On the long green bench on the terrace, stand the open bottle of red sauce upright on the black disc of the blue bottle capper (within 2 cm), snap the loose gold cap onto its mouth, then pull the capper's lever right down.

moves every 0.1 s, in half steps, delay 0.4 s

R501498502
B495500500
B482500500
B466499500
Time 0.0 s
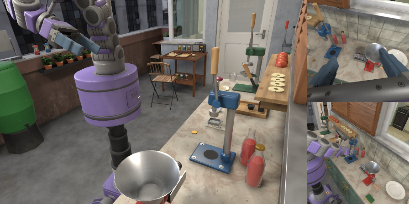C526 R453527397581552475482482403094e392461461

B456499500
B456499500
B464499500
B479499500
hold
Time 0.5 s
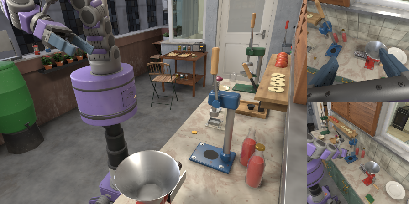C526 R441527401581552475482482403094e380461466

hold
R509498502
hold
hold
hold
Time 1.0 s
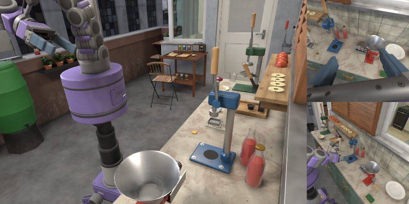C526 R432527405581552475482482403094e370461470

hold
hold
hold
R501500502
R501506502e499510498
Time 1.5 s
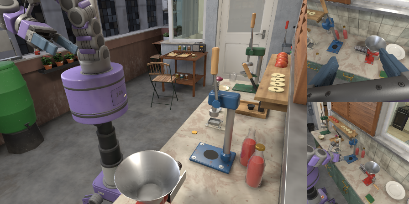C526 R432526405581552475482482403094e370461470

R501514504e499518498
R501522504e500526500
R501532502e499534498
R501540502e499542496
R501546502e499546496
R501548504e499548496
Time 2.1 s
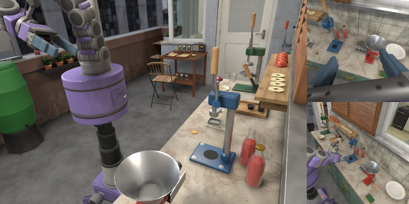C526 R432529405581552475482482403094e370465470

R501544504e499546498
R501542502e499544498
R501540502e499542498
R501536502e499540498
R501536504e499540498
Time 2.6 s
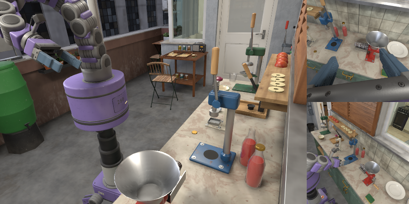C526 R432542405581552475482482403094e370477469

R501536504e499540498
R501536502e502538499
R501538502e501540498
R501540502e499544498
R501542502e499544498
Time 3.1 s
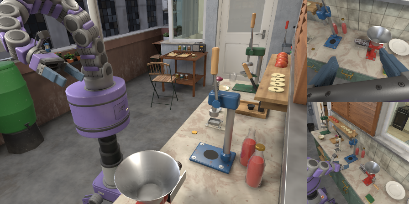C526 R432553405581552475482482403094e370488469

R501538504e500542500
R501538504e500542500
R501538502e499542498
R501538502e499542498
R501538502e499540498
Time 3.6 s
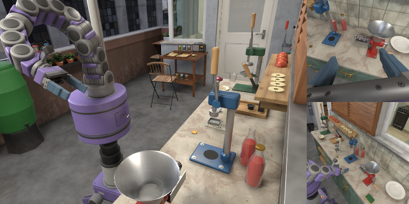C526 R432565405581552475482482403094e370500469

R501536502e499540498
R501538502e499540498
R501538504e501540498
R501538504e502540499
R501538502e499542498
